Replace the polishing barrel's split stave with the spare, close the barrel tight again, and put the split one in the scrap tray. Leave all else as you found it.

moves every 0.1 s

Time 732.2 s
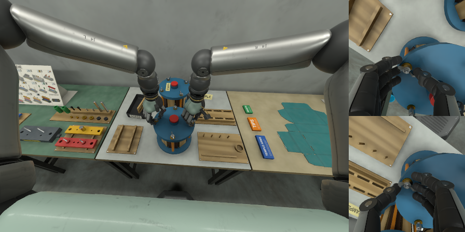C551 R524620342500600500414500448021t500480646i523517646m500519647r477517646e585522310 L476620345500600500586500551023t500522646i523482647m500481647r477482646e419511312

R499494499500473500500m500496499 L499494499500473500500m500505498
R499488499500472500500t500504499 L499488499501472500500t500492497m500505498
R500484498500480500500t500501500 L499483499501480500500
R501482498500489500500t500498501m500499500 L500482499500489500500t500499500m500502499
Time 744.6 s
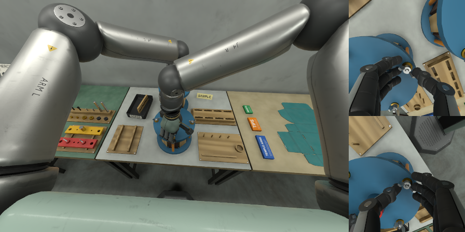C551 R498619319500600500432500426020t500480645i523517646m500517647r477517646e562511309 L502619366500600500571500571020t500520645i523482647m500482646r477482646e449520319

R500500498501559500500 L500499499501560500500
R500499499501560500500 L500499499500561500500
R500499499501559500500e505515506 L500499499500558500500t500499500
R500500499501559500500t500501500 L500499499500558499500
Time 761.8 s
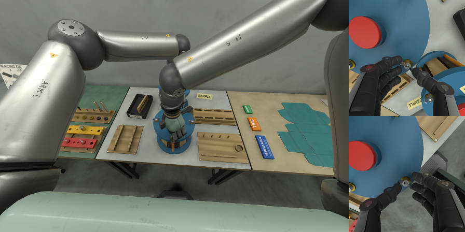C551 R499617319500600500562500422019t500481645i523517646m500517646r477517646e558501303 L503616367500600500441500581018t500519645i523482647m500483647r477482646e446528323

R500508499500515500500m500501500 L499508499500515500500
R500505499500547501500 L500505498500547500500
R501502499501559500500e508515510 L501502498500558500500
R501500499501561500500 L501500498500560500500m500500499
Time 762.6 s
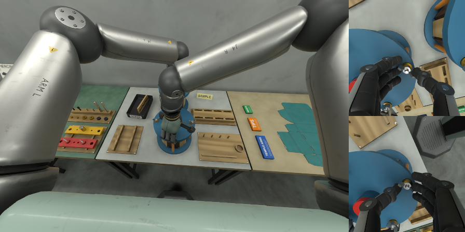C551 R498620319500600500444500417020t500481645i523517646m500518647r477517646e563511309 L503620366500600500559500581020t500520645i523482647m500482646r477482646e449521320

R500499498501559500500e505513506 L500499499501559500500e511485493
R500499499500559500500 L500499499501559500500
R500499499500560500500m500499500 L500499499500560500500t500499499
R500499499501559500500e504513505 L500499499500559500500
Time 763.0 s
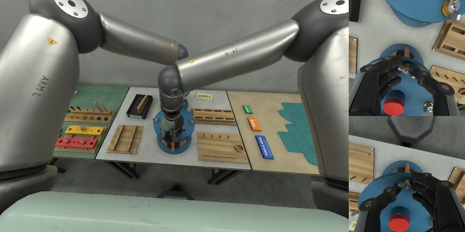C551 R498620319500600500402500480020t500481645i523517646m500518647r477517646e565518312 L502620367500600500599500516020t500520645i523482647m500482646r477482646e453514317

R500499499501557500500 L500499499500557499500m500501500
R500499499501557500500 L500499499500557499500e506497498
R500500500501557500500 L500499500500557500500t500499500e504501500
R500499500500539500500 L500499500500538500500m500502500e500505502
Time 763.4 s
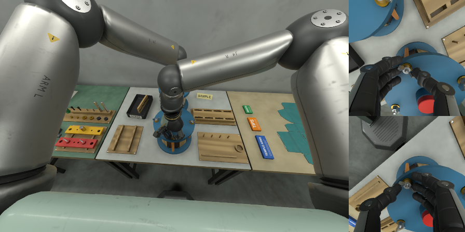C551 R498620319500600500420500560020t500481645i523517646m500518647r477517646e566523314 L502620367500600500577500436020t500519645i523482647m500482647r477482646e455511315

R500497499500495500500 L501497500500495500500e488518510
R500495499500457500500m500498499 L500494499500457500500e483524514
R499493498500443500500 L498492498500442500500
R499492498499441500500m500499500e496482493 L499492497500440500500
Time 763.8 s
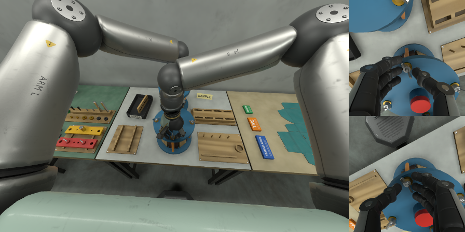C551 R498619319500600500410500544019t500481645i523517646m500517646r477517646e566519312 L502619367500600500588500452018t500519645i523482647m500483647r477482646e449518318

R500492498499441500500m500501500e496481492 L500492497500441501500m500499500
R501492499500441500500e497483492 L500493498500441501500
R501494498500442500500e497486493 L500495499500443500500e499509503
R500496498499443500500e496488494 L500496499500444500500
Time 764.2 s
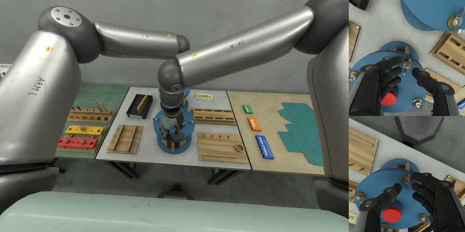C551 R498616319500600500414500449019t500481645i523517646m500517646r477517646e564511309 L502616367500600500588500547018t500519645i523482647m500482647r477482646e447522320

R500498499499444500500e494488494 L500497498500444500500
R500499499500445500500 L500499498500444500500e501508503
R501500498500444500500 L500500499500444501500t500501500e505504501
R501499498500443500500 L501500498500443500500e505500500
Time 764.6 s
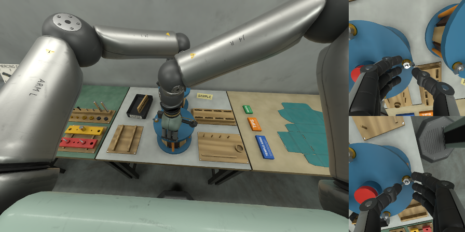C551 R499615319500600500480500402019t500481645i523517646m500518646r477517646e562506306 L503615367500600500524500597019t500519645i523482647m500482647r477482646e446524321

R501500499500444500500 L501501498500444500500
R501503499499444500500 L500502499500444500500e503503501
R500506500499444500500 L500506499500444500500
R500509500500447500500 L500508499500447500500e502507502
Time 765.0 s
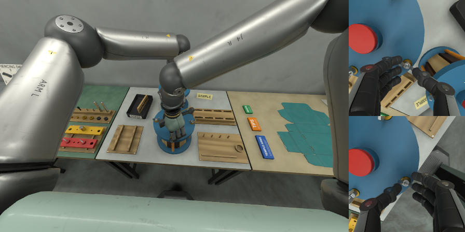C551 R499617319500600500552500414019t500481645i523517646m500518646r477517646e559502304 L503616367500600500452500588020t500520645i523482647m500482647r477482646e446526322

R500509499500482500500 L500510499500482500500e505501500
R500507498500525500500 L500507499500526500500
R501505499501550500500e506514509 L500504498500550500500
R501502499501556500500e506513508 L501501498500556500500t500499500
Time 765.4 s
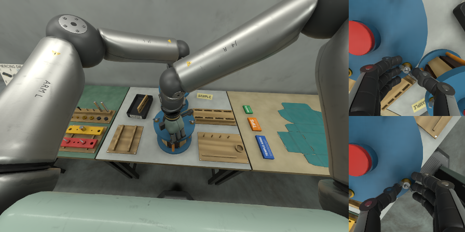C551 R499620319500600500547500412019t500481645i523517646m500518646r477517646e559505305 L503620367500600500457500590020t500520645i523482647m500482647r477482646e448524321

R501500499501558500500 L501500498500558500500e506492497
R501499499501557500500 L501499499500556499500
R501500499500558500500 L500499499500557499500
R501500499500557500500e506514507 L500499499500557500500
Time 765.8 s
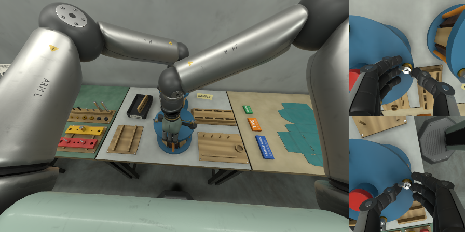C551 R498621319500600500464500407020t500481645i523517646m500518646r477517646e562511309 L503620367500600500540500592021t500520645i523482647m500482647r477482646e450520319

R501499498501550500500 L500499498501550500500m500501499e507494497
R501499498501543500500 L500498498501543500500t500498500m500502499e501501500
R500499498500533500500m500498500 L500499498500533500500
R500499498500524500500 L500499499500524500500
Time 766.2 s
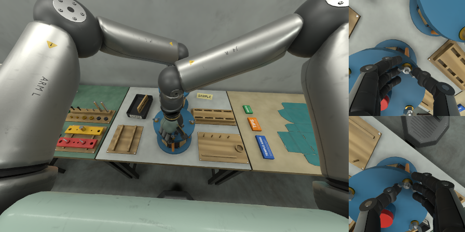C551 R498620319500600500416500446021t500481645i523517646m500519646r477517646e564514310 L502620366500600500586500550022t500520645i523482647m500481647r477482646e450517318

R500499498500514500500 L500499499500514500500m500503499
R501500498500506500500
Rm500497500 L500499498500502500500t500497499m500504499
Rt500501499 Lm500505499
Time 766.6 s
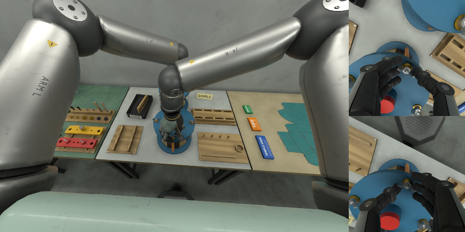C551 R498620319500600500410500457021t500480645i523517646m500519647r477517646e564515311 L502620367500600500592500540022t500520645i523482647m500481647r477482646e451517318

R500499498500499500500t500500499i500501500m500498500r500501500 L500499498500500500500t500498499i500499499m500504499r500499500
R501498498500488500500t500496499i500505500m500502500r500505500 L500497498500488500500t500502499i500496499m500500499r500496500
R501495498500474500500t500492499i500508500m500507499r500508500 L500494498500474500500t500506499i500492499m500495499r500492500
R500489498500472500500t500487499i500511500m500512499r500511500 L500489498500472500500t500511499i500489500m500490499r500490500
